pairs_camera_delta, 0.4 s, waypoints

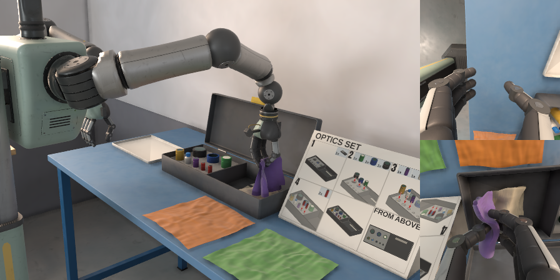R 184 73 1431, -2 96 29, -66 -24 72, 0, tips 0 -5 142, 23 6 145, 0 13 147, -23 7 145. L -422 -2 1657, -2 95 30, 76 -18 63, 52, tips 0 36 145, 23 -34 147, 0 -34 147, -23 -34 147. Base. Camera 647, 2 -95 -30

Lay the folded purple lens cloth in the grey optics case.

R: position x=-49 y=+48 z=+73 rotation rx=-4.2 ry=+1.0 rz=-3.4 grip=-1 thumb thumb_x=+0 thumb_y=+5 thumb_z=-2 index index_x=+0 index_y=-1 index_z=-1 middle middle_x=+0 middle_y=-8 middle_z=-3 ring ring_x=+0 ring_y=-1 ring_z=+0 | L: rotation rx=-0.1 ry=+0.0 rz=+0.0 grip=+1 thumb thumb_x=+0 thumb_y=+0 thumb_z=+0 index index_x=+0 index_y=+0 index_z=+0 middle middle_x=+0 middle_y=+0 middle_z=+0 ring ring_x=+0 ring_y=+0 ring_z=+0 | base forward=+0 left=+0 turn_left=+0.0
